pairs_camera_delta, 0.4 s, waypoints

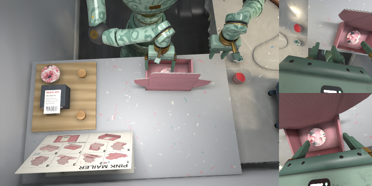R 95 -121 1024, 0 57 82, -100 -2 2, 110. L 340 -163 951, 1 38 93, -100 -2 2, 40. Base. Camera 1086, -1 -25 -97

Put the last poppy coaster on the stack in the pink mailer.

R: position x=-146 y=-5 z=+2 rotation rx=-2.9 ry=-0.2 rz=+0.2 | L: position x=+0 y=+0 z=+0 | base forward=+0 left=+0 turn_left=+0.0
